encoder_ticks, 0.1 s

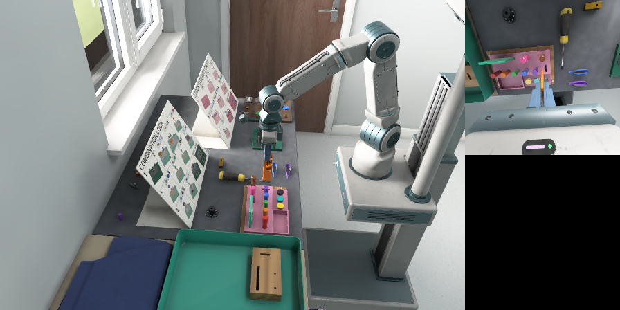R joints -39 13 -22 111 7 56 13, 468 146 195, 1 1 -100, 0 -100 -1, 4. Torso joints 469. Base. Camera 492 1189 1005, 7 -79 -61, -100 -9 0
1603,2201,1793,3314,2122,2684,2201,4,469,0,0,2048

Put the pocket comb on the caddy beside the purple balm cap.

1622,2224,1795,3350,2134,2629,2174,0,469,0,0,2048
